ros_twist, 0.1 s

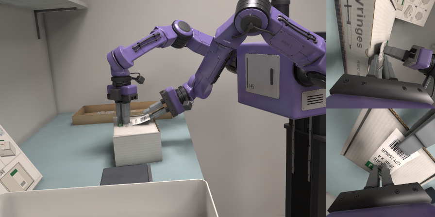R 622 -99 110, 4 -1 -100, -63 78 -3, 12. L 537 -86 119, 89 -20 -41, 40 -9 91, 14. Base. Camera 848 998 391, -31 -92 -22, -94 34 -7

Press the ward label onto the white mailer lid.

right_twist: {linear: {x: 0.000, y: 0.000, z: 0.000}, angular: {x: 0.00, y: 0.00, z: 0.00}}
right_gripper: {position: 0.012}
left_twist: {linear: {x: -0.078, y: 0.018, z: 0.002}, angular: {x: 0.00, y: 0.00, z: 0.00}}
left_gripper: {position: 0.017}
cmd_vel: {linear: {x: 0.000, y: 0.000}, angular: {z: 0.00}}
